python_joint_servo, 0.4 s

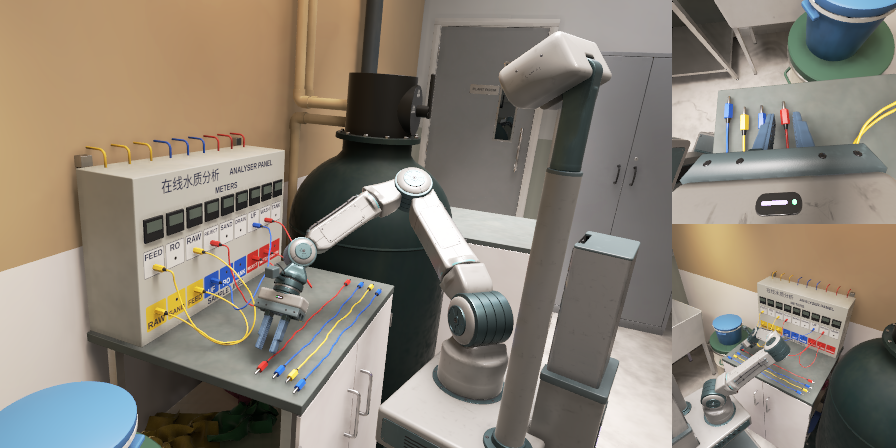R joints 35 54 77 120 -25 33 -56, 422 291 51, -16 62 -77, 97 25 0, 25. Torso joints 445. Base. Camera -224 942 605, 57 -77 -28, -79 -61 7
arm.servo_j([0.603, 0.936, 1.346, 2.086, -0.434, 0.584, -0.985])
arm.gripper.move(0.025)
torso.move(0.445)
base.move(0.000, 0.000, 0.000)

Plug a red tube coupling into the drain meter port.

arm.servo_j([0.563, 0.963, 1.300, 2.086, -0.466, 0.555, -1.002])
